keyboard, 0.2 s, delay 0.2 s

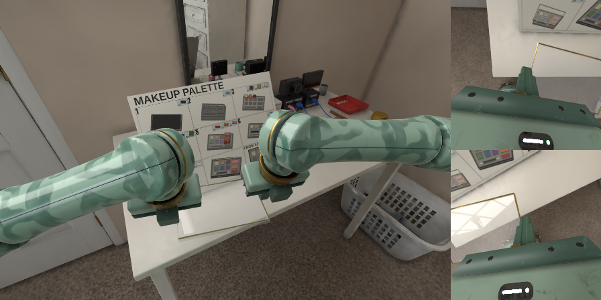R 85 371 310, -4 94 33, 97 -4 23, 0. L -110 371 262, -12 94 32, 97 4 25, 0. Base. Camera 489, 0 62 78, 100 0 0

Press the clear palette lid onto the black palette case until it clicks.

B 7 -60 1.0
